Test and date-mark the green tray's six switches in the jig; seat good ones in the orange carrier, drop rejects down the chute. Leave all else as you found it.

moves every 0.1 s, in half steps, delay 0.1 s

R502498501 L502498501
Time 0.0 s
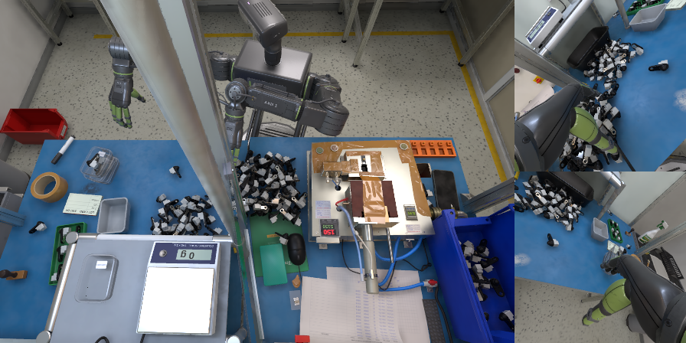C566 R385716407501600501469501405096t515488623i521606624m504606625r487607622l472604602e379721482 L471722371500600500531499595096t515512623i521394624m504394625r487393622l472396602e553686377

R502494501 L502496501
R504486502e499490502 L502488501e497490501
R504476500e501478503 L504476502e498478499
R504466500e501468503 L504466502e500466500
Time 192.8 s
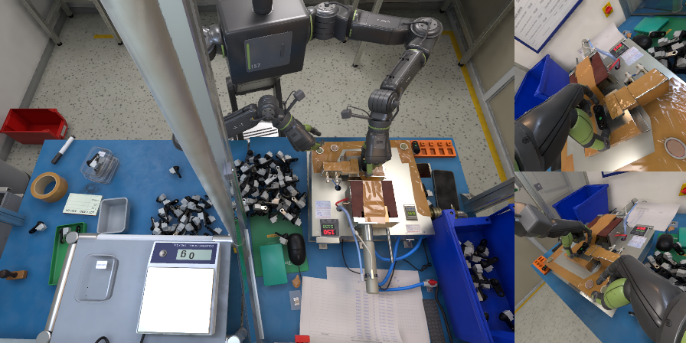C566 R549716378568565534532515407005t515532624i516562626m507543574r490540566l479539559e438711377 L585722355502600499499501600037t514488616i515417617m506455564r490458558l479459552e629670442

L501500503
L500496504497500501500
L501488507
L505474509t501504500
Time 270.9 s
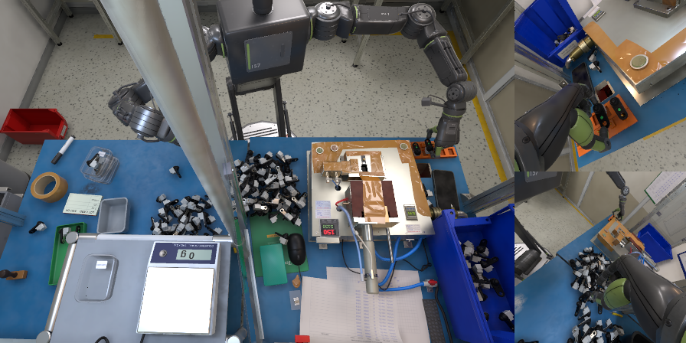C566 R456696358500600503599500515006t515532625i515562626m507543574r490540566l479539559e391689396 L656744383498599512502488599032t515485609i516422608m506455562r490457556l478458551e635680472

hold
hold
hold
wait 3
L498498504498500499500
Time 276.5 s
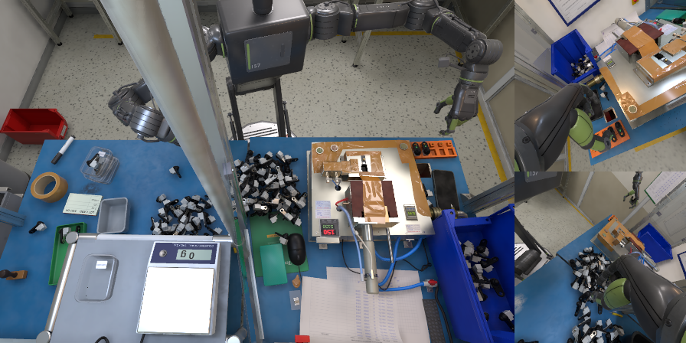C566 R456696358500600503599500515006t515532625i515562626m507543574r490540566l479539559e391689396 L643702382487599506500494600040t515491617i515416617m506457574r490460566l478461559e635673474

B497482500
B495469500
B494457500
B493449500
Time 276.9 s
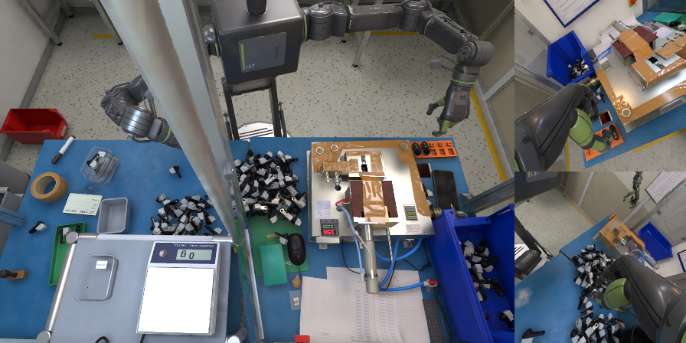C566 R444696357499600502599501515006t515532625i515562626m507543574r490540566l479539559e378689395 L631702381487599506500494600040t515491617i515416617m506457574r490460566l478461559e623673473

B492445500
B492444500
B493446500
B493451500
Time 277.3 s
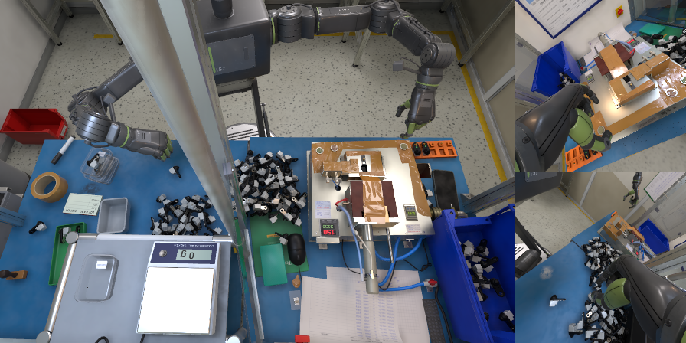C566 R421696355500600503599500514006t515532625i515562626m507543574r490540566l479539559e360689393 L608701379488599506500494600040t515491617i515416617m506457574r490460566l478461559e604673471

B494461500
B496472500
B498484500
B500493500
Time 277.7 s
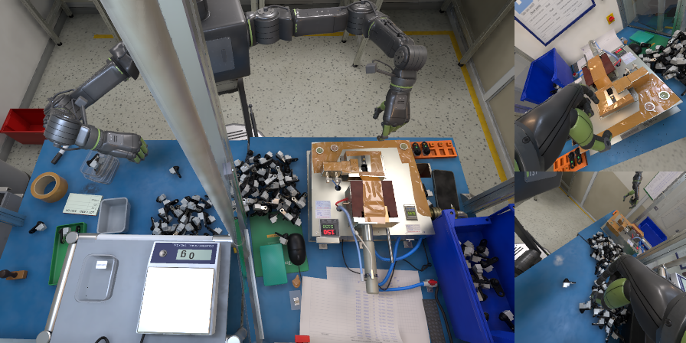C566 R404696354500600503599500514006t515532625i515562626m507543574r490540566l479539559e342689391 L591701377488599506500494600040t515491617i515416617m506457574r490460566l478461559e586673469

B504491500
B509480500
B514466500
B517456500
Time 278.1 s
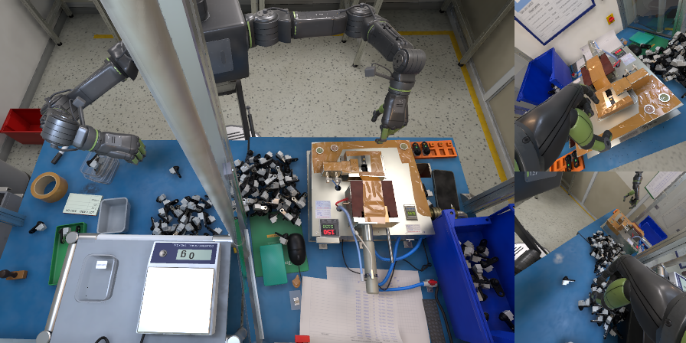C566 R403695351499600502599501515006t515532625i515562626m507543574r490540566l479539559e337689388 L590703375486599505500494600040t515491617i515416617m506457574r490460566l478461559e581673466

B520448500
B522444501
B523442501
B522445501
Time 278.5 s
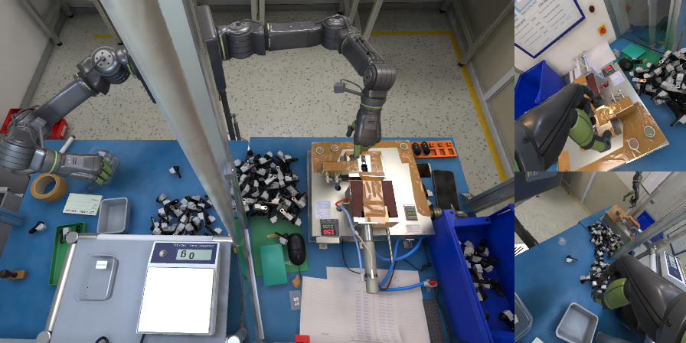C566 R379696335500600503599500515006t515532625i515562626m507543574r490540566l479539559e317689375 L566701359488599506500494600040t515491617i515416617m506457574r490460566l478461559e562673453

B520449501
B518454500
B514463500
B510473500
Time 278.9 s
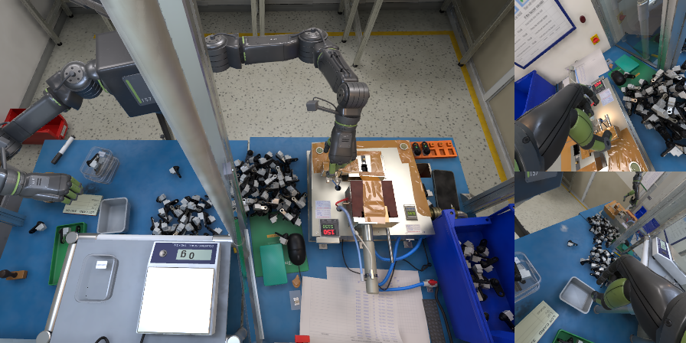C566 R360696322500600503599500515006t515532625i515562626m507543574r490540566l479539559e298689361 L547702346488599506500494600040t515491617i515416617m506457574r490460566l478461559e542673440

B506485500
hold
hold
hold
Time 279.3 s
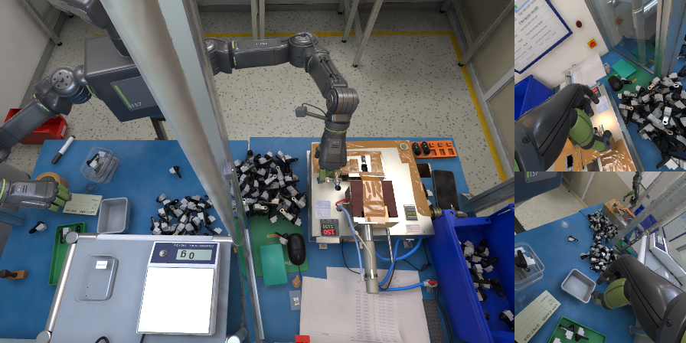C566 R356696319500600503599500515006t515532625i515562626m507543574r490540566l479539559e291689356 L542702343488599506500494600040t515491617i515416617m506457574r490460566l478461559e535674435

hold
hold
hold
hold
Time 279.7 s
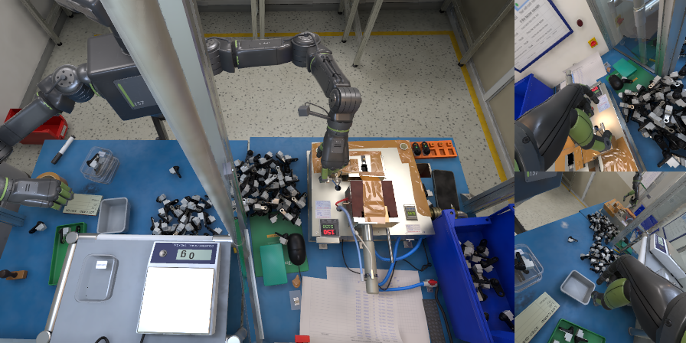C566 R356696319500600503599500515006t515532625i515562626m507543574r490540566l479539559e291689356 L543702343488599506500494600040t515491617i515416617m506457574r490460566l478461559e535673435

hold
hold
R493512488
R483526467
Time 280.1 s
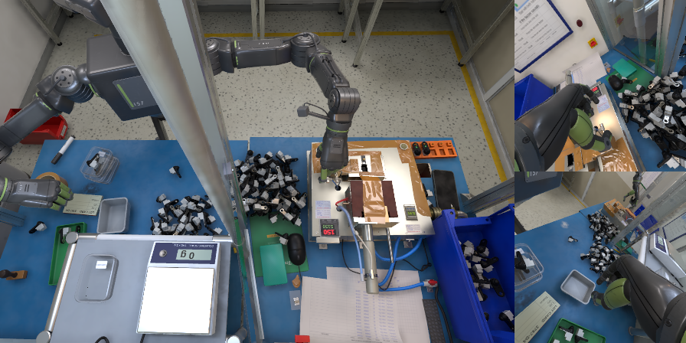C566 R356696319500600502599500515006t515532625i515562626m507543574r490540566l479539559e291689356 L543702343487599506500494600040t515491617i515416617m506457574r490460566l478461559e535673435

R474542449
R470550439
R467556431
R467556431
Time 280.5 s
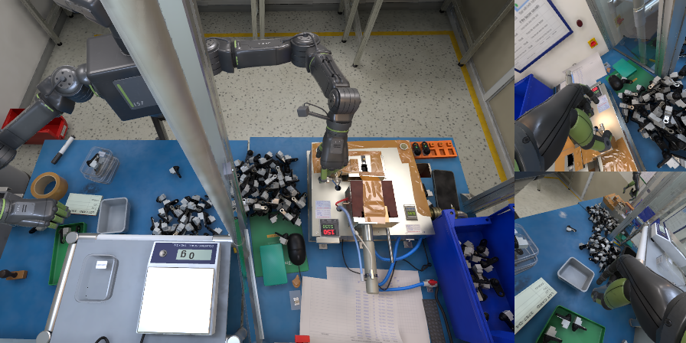C566 R351706307500600503599500515006t515532625i515562626m507543574r490540566l479539559e293692355 L543702343488599506500494600040t515491617i515416617m506457574r490460566l478461559e535673435

R469560431
R471560432
R473560436
R480560441
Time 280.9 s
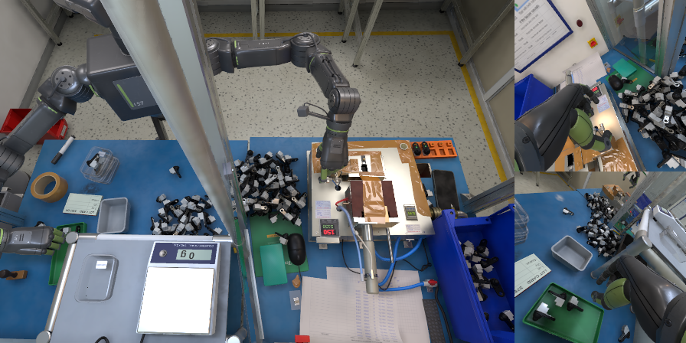C566 R344720291500600503599500515006t515532625i515562626m507543574r490540566l479539559e299695350 L543702343488599506500494600040t515491617i515416617m506457574r490460566l478461559e535673435

R488554452
R492544465
R495532478
R498522486500498500500
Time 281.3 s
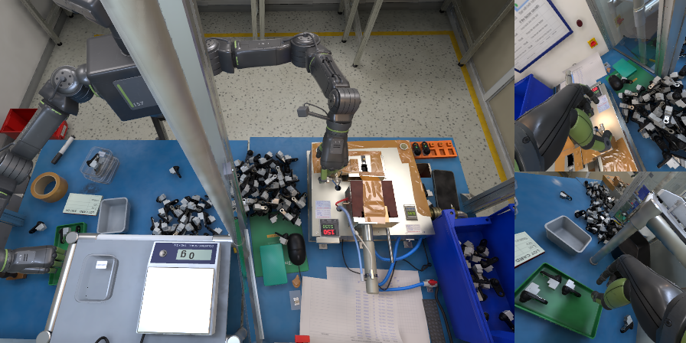C566 R341732281500600503599500515006t515532625i515562626m507543574r490540566l479539559e307697344 L543702343488599506500494600040t515491617i515416617m506457574r490460566l478461559e535673435

R499510493
R500502500
hold
hold
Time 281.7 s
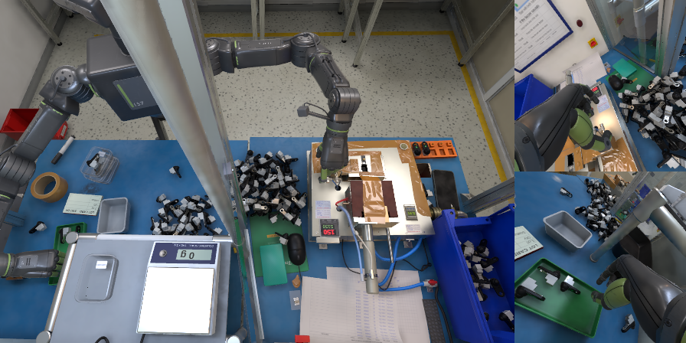C566 R341734280500600503599500516006t515532625i515562626m507543574r490540566l479539559e309697343 L543702343487599506500494600040t515491617i515416617m506457574r490460566l478461559e535673435

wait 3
R497498501
hold
R497498501
hold
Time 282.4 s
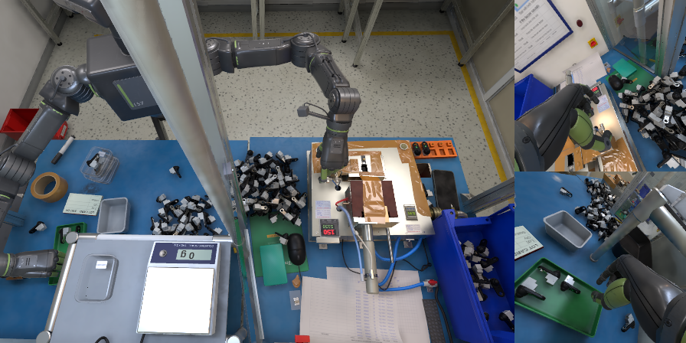C566 R341734280500600503599500516006t515532625i515562626m507543574r490540566l479539559e309697343 L543702343487599506500494600040t515491617i515416617m506457574r490460566l478461559e535673435

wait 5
R492512516498502499500
R488526530
R484538537
R485544535499502497500e465518532
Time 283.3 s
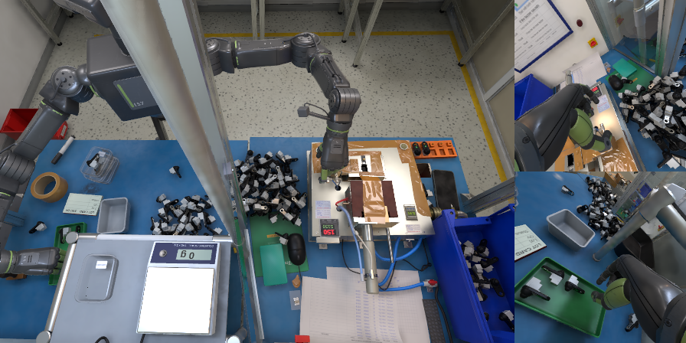C566 R340737283500600502599500515006t515532625i515562626m507543574r490540566l479539559e305699346 L543702343487599506500494600040t515491617i515416617m506457574r490460566l478461559e535673435

R489542523
R495538511
R498530504
R499520502
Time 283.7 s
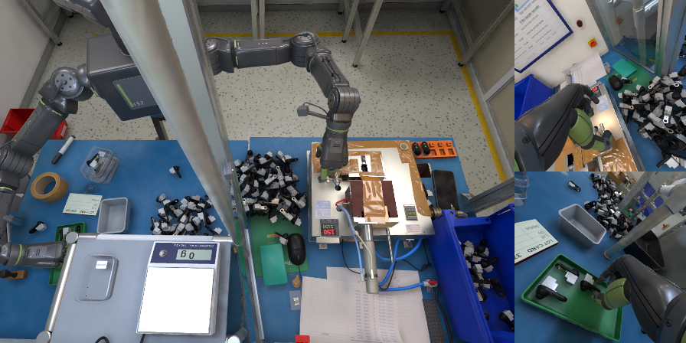C566 R338746288501600502599499514006t515532625i515562626m507543574r490540566l479539559e300703352 L543702343488599506500494600040t515491617i515416617m506457574r490460566l478461559e535673435

R499510502
hold
hold
hold
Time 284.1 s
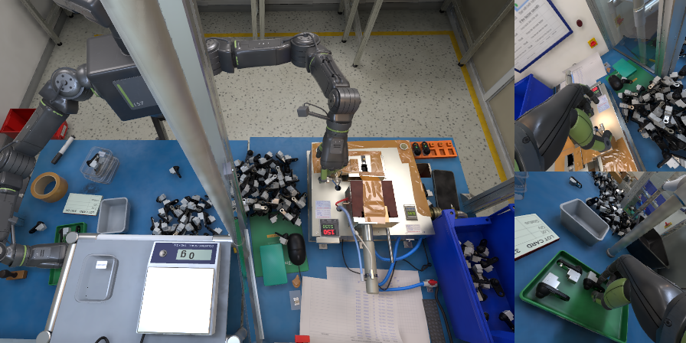C566 R338749288501600502599499514006t515532625i515562626m507543574r490540566l479539559e300704352 L543702343487599506500494600040t515491617i515416617m506457574r490460566l478461559e535673435

Rt500505500i501494500
R499498502
Rt500505500i501494500
Rt500505500i501494500
Rt500505500i501494500
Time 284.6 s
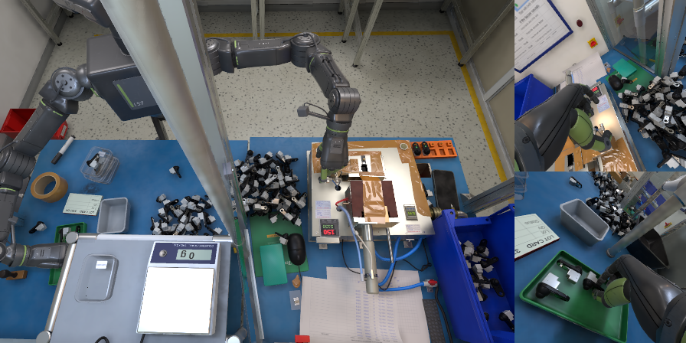C566 R338749288501600502599499514000t515536625i516557626m507543574r490540566l479539559e300704352 L543702343487599506500494600040t515491617i515416617m506457574r490460566l478461559e535673435

Rt500503499i500496499
Rt501507497i501492496m500500498r500501498l500500498
Rt501508497i501494497m500500497r500500497
Rt501513497i502491497m500500497l501500497
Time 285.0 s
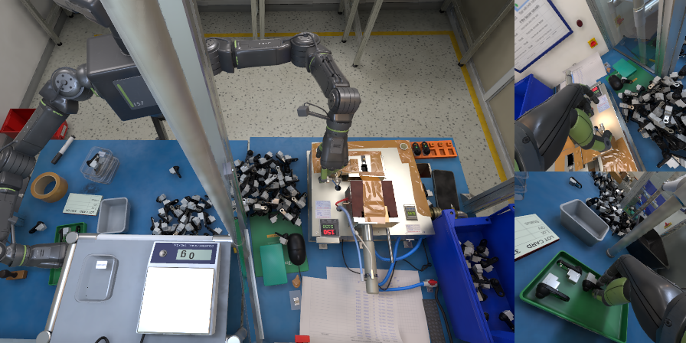C566 R338749288501600502599499514000t515536625i516554626m507543573r490540565l479539559e300704352 L543702343487599506500494600040t515491617i515416617m506457574r490460566l478461559e535673435

Rt501511497m500500497r500500497
R499496502m500500497r500500497l501501498
R499486502t501509497i501489496m500500497l500500498
R499474502m500500497r500500497l500500498
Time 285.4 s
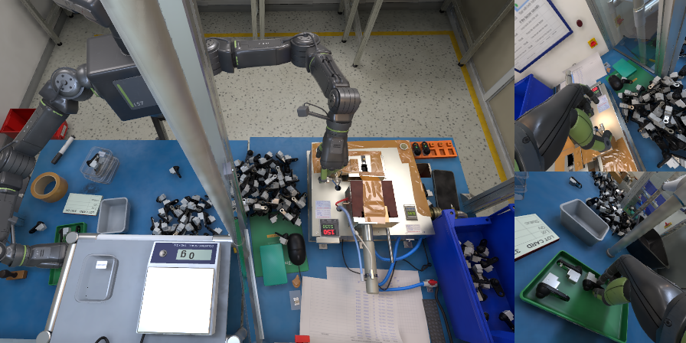C566 R338749288501600502599499514000t515538625i517555627m507543569r490540562l479540556e300704352 L543702343487599506500494600040t515491617i515416617m506457574r490460566l478461559e535673435

R499462502
R499456502m500500497r500501498l500501498
R497454501
R497456501
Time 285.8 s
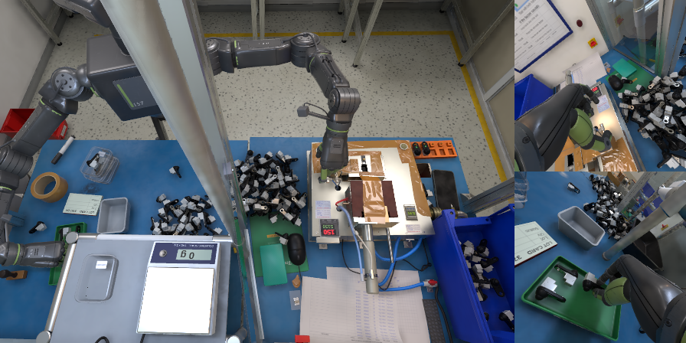C566 R338742287501600502599499514000t515538625i516555626m507543566r490540559l479540553e300702352 L543702343488599506500494600040t515491617i515416617m506457574r490460566l478461559e535673435

R499466502m500501499r500501499
R499476502
R499486502
hold
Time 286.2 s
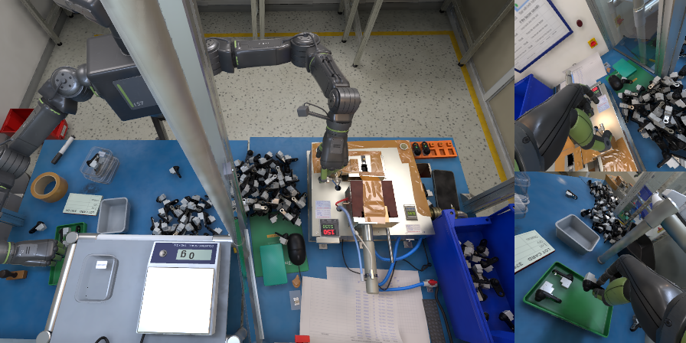C566 R338735287501600502599499514000t515538625i516555626m507544564r490541558l479541552e300699351 L543702343487599506500494600040t515491617i515416617m506457574r490460566l478461559e535673435

hold
hold
hold
R500478513503506499500
R502458528503514499500
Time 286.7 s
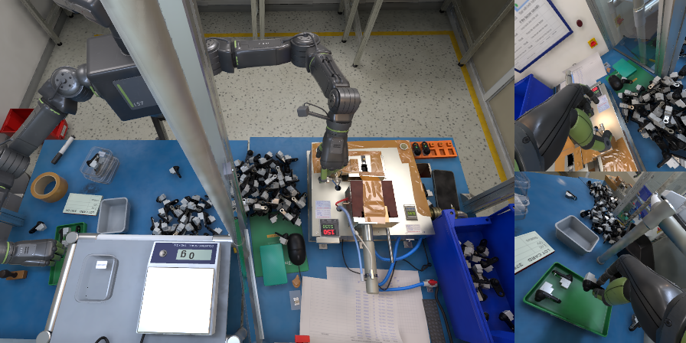C566 R338734288501600503599499513000t515538625i516555626m507544564r490542558l479541552e300699351 L543702343487599506500494600040t515491617i515416617m506457574r490460566l478461559e535673435

R509442542504522497500
R518434551504528495500
R526438552504532495500
R533450552506534496500e462478537
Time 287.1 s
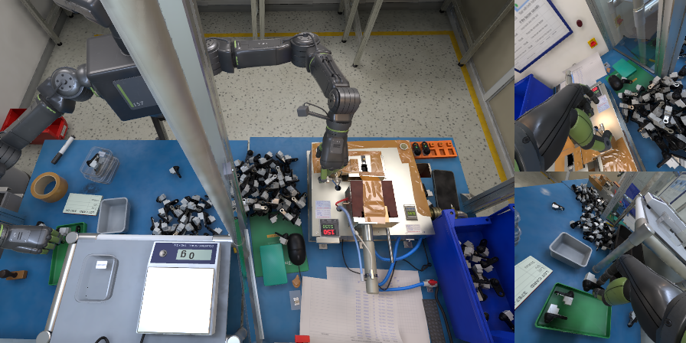C566 R341721296503600505600497495000t515538625i516555626m507544564r490542558l479541552e292697357 L543702343487599506500494600040t515491617i515416617m506457574r490460566l478461559e535673435

R536456549507534495500
R537458547507534495500
R538460545507534495500
R538462541507536495500
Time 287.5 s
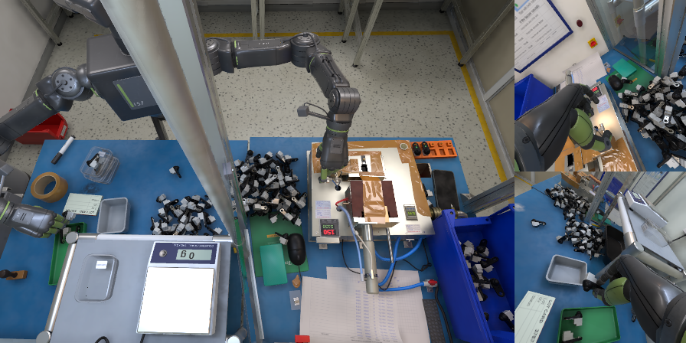C566 R349712307508599508595495470000t515538625i516555626m507544564r490542558l479541552e284692365 L543702343487599506500494600040t515491617i515416617m506457574r490460566l478461559e535673435

R538464536507536495500
R538468532507534495500
R539472526507534495500
R539476521505536494500t503510497r499501499
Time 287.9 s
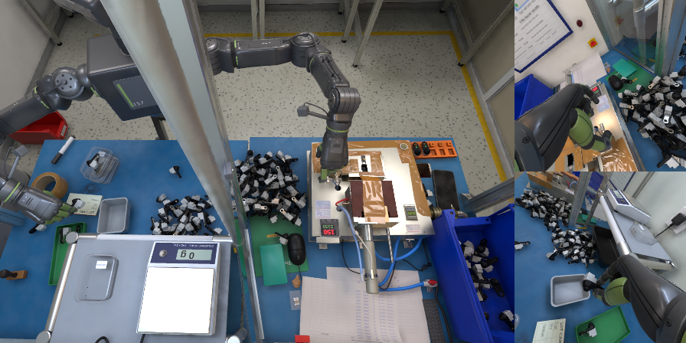C566 R358705314513599510584494446000t515538625i516555626m507544564r490542558l479541552e281689369 L543702343487599506500494600040t515491617i515416617m506457574r490460566l478461559e535673435

R539478517505536494500
R540478515507534495500
R539482512506534496500
R538484509506536496500
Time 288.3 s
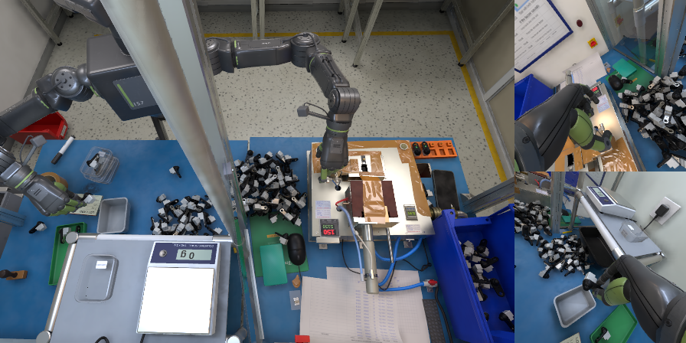C566 R367700317519598510567494426000t515538625i516555626m507544564r490542557l478541552e283688367 L543702343488599506500494600040t515491617i515416617m506457574r490460566l478461559e535673435

R539486506507536495500
R540486504507534495500
R537488502506532496500
R535490501504530495500
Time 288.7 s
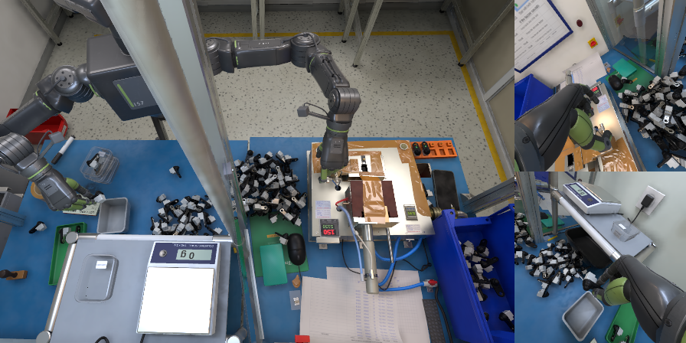C566 R377697318525597509545497411000t516538625i516555626m507544564r490542557l478541552e289689359 L543702343488599506500494600040t515491617i515416617m506457574r490460566l478461559e535673435

R529492501504526495500
R524492501504524497500
R518494500503518499500
R511496501503510499500
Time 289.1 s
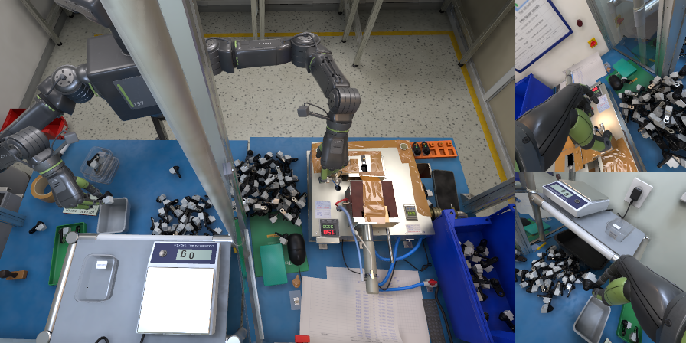C566 R383696317528596507527499404000t516538625i516555626m507544564r490542557l478541552e296689351 L543702343487599506500494600040t515491617i515416617m506457574r490460566l478461559e535673435

R504498500501506498500
hold
R496498503
hold
